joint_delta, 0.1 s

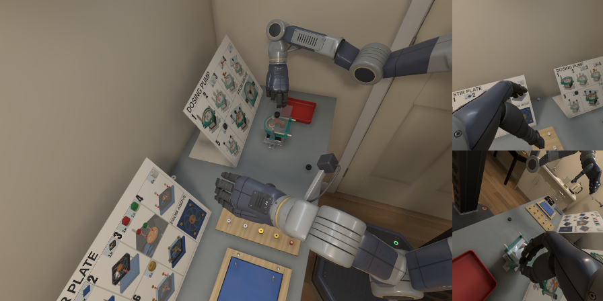R joints 19 62 -13 30 44 -109 -115, 567 -257 936, 0 0 -100, -32 95 0, 13, tips 15 32 124, 24 61 126, 6 59 125, -10 43 56, -22 42 51. L joints 12 25 6 116 31 -88 9, 523 193 1107, 30 -47 -83, -95 -11 -29, 96, tips 15 12 123, 21 -106 124, 4 -106 125, -13 -107 122, -28 -104 102. Torso joints 654. Base. Camera 416 454 1635, 30 -51 -81, -92 -38 -9

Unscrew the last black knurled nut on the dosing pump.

R518428537627496530650504t500497500i500502500m500503500r500500500l500500500 B500500500
